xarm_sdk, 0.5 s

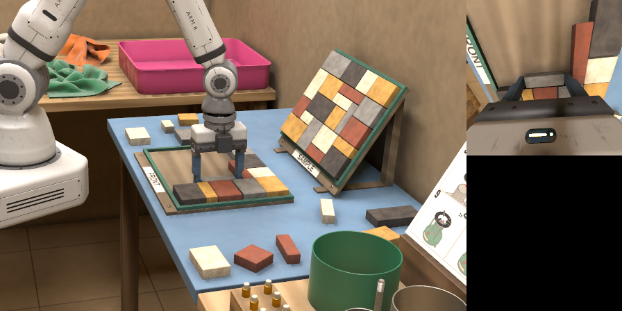R 369 -279 26, 1 -1 -100, 91 -41 2, 81. Camera -619 -1353 661, 64 67 -37, 73 -68 5
arm.set_servo_cartesian([369.0, -279.3, 25.6, 179.1, 0.2, 65.5])
arm.set_gripper_position(625)

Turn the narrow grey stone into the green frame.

arm.set_servo_cartesian([376.0, -282.3, 39.1, 174.2, 0.3, 65.5])
